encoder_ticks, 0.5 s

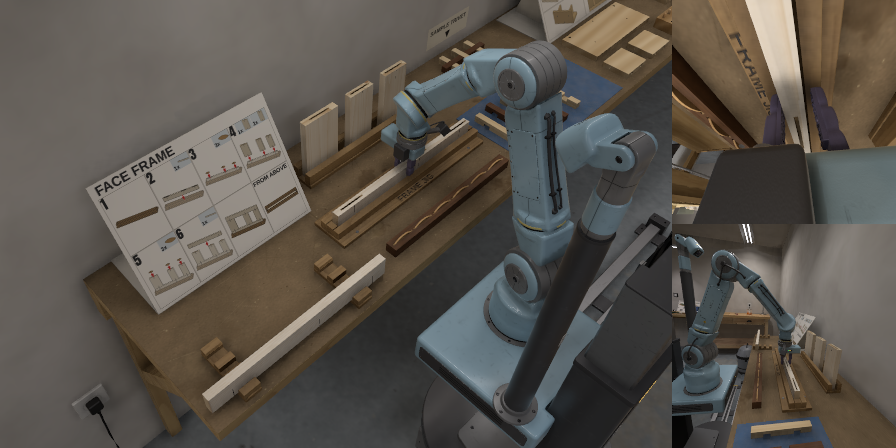R joints 15 17 11 121 -17 49 -105, 456 -40 53, -1 1 -100, 100 1 -1, 27. Torso joints 391. Base. Camera -240 849 1158, 47 -44 -76, -69 -73 0
2224,2241,2176,3428,1853,2611,854,27,391,0,0,2048

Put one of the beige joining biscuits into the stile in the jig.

2263,2172,2175,3425,1851,2694,773,27,391,0,0,2048
